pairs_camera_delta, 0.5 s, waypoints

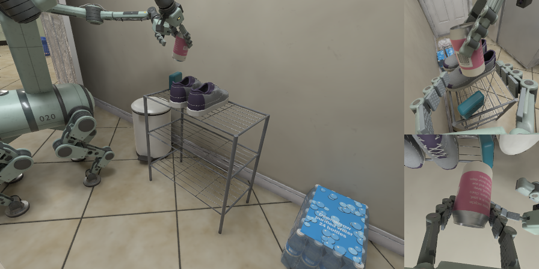R -83 -416 963, 26 34 90, -70 -58 42, 63. L -132 -424 1019, 48 78 -41, -78 16 -60, 94. Camera 916, 6 -86 -50

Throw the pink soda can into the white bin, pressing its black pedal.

R: position x=+0 y=+0 z=+0 rotation rx=-0.4 ry=+0.2 rz=+0.0 grip=-3 | L: position x=+28 y=+46 z=-25 grip=-34
